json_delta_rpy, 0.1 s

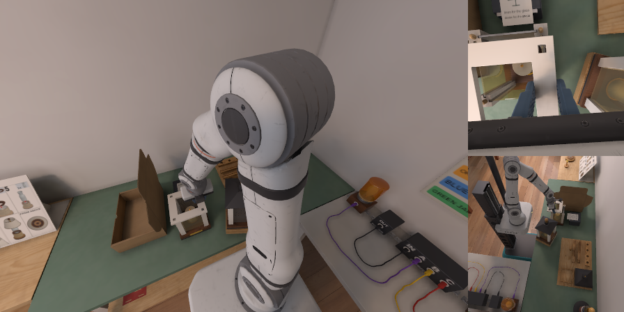R 400 107 220, 26 0 -96, -1 -100 0, 29. Base. Camera 0 117 799, 68 -29 -67, -39 -92 0

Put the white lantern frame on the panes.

{"arm": {"position": {"x": 8.8, "y": 0.5, "z": -1.6}, "grip": 0.00}}
